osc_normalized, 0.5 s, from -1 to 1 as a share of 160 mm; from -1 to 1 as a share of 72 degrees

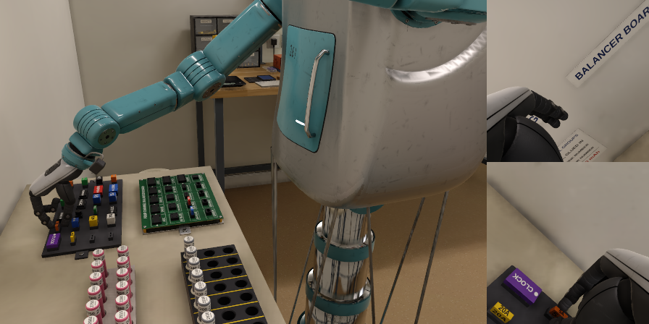R 589 -146 32, -1 0 -100, 100 -1 -1, 3, tips 15 34 124, 15 60 126, 6 44 75. L 517 -36 506, 0 0 -100, -100 0 0, 96, tips 15 12 123, 21 -106 124, 4 -106 125. Base. Camera 397 654 476, -23 -89 -39, -97 25 0

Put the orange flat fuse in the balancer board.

[0.004, 0.005, -0.005, 0.000, 0.000, 0.000, 1.00, -0.001, 0.030, 0.003, 0.008, -0.037, 0.000, 0.000, 0.000, 0.000, 0.000, 0.000, 0.000, 0.000, 0.000, 0.000, -1.00, 0.000, 0.000, 0.000, 0.000, 0.000, 0.000, 0.000, 0.000, 0.000, 0.000, 0.000, 0.000]
